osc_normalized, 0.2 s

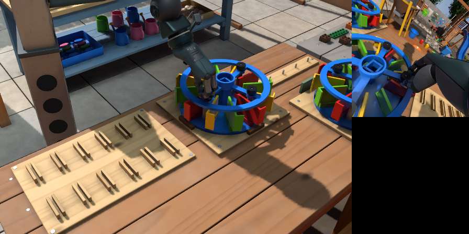R 290 -462 105, 12 3 -99, 25 -97 0, 8, tips 16 34 123, 21 66 125, 5 49 120. Base. Camera -47 -1188 680, 26 73 -64, 94 -33 0

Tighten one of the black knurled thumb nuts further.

[0.000, 0.000, 0.000, 0.000, 0.000, 0.000, 0.99, -0.015, -0.071, 0.043, 0.001, 0.069, 0.041, 0.000, 0.000, 0.000, 0.000, 0.000, 0.000]
